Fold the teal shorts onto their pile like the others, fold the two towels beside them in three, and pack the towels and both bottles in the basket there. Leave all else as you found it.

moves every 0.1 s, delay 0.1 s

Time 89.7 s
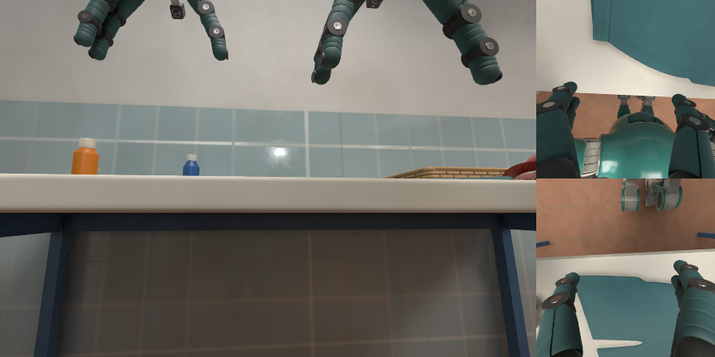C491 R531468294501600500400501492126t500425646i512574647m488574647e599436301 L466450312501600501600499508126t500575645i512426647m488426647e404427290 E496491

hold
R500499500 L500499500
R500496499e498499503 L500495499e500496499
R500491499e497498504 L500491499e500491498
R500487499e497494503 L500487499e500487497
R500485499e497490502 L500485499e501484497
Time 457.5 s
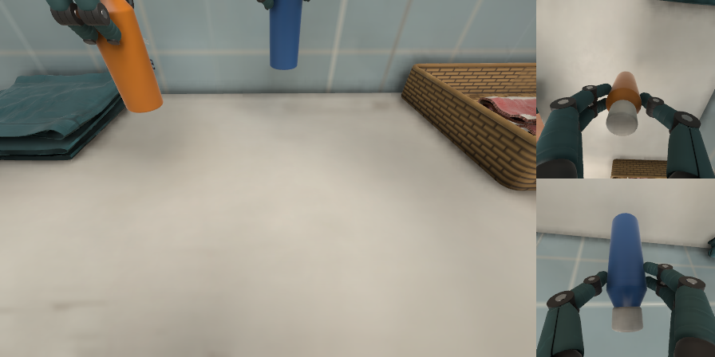C542 R505504363487577563402500479047t500468645i512531646m488533647e574470288 L458509320500600500496500600037t500527645i512473646m488471646e397462277 E500542

Ri500492499 B501459501
B500459500
B500460500
B501460500
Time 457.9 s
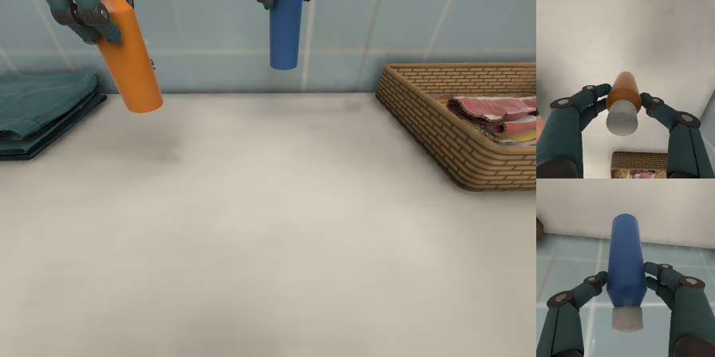C542 R505505363487577563402500479047t500468645i512532646m488533647e576470288 L458509320500600500496500600037t500527645i512473646m488471646e399462277 E500542

B501461501
B501461501
B500462500
B500463500
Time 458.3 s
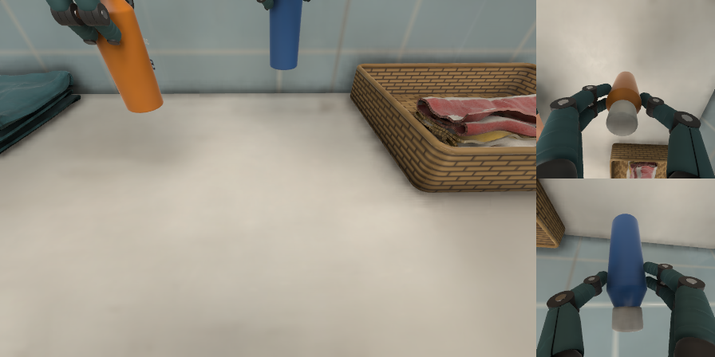C542 R505505363487577563402500479047t500468645i512532646m488533647e576470287 L458509320500600500496500600037t500527645i512473646m488471646e399462277 E500542

B501463501
B501464501
B501465500
B500466500
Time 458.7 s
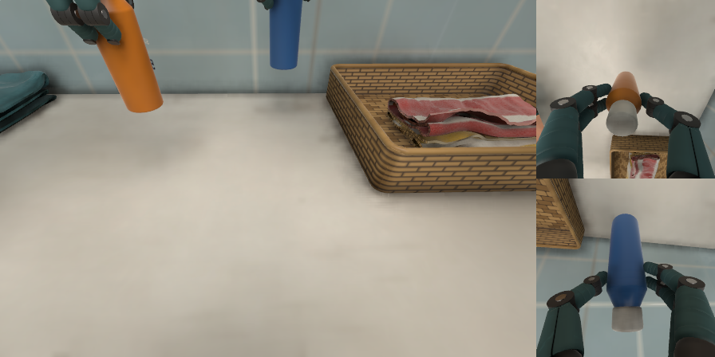C542 R505505363487577563402500479047t500468645i512532646m488533647e574470287 L458509320500600500496500600037t500527645i512473646m488471646e397462277 E500542

B500467500
B500469501
B501470501
B501471500
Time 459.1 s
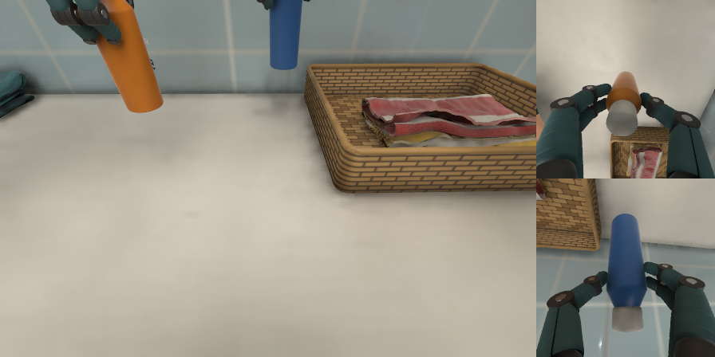C542 R505505363487577563402500479047t500468645i512532646m488533647e576470288 L458509320500600500496500600037t500527645i512473646m488471646e399462277 E500542

B501472500
B500474500
B500476500
B500477500
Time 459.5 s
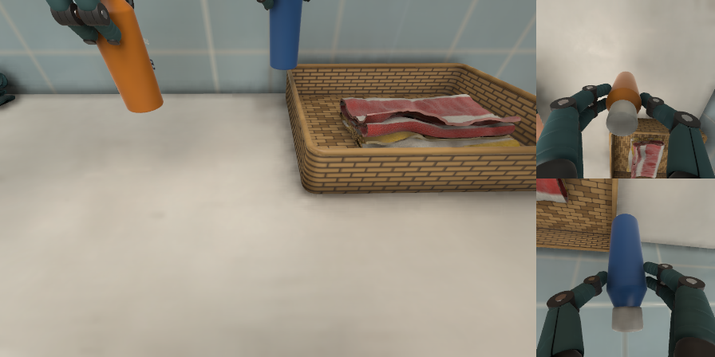C542 R505505363487577563402500479047t500468645i512532646m488533647e575470288 L458509320500600500496500600037t500527645i512473646m488471646e398462277 E500542

B500479501
B501480501
B501482500
B500484500
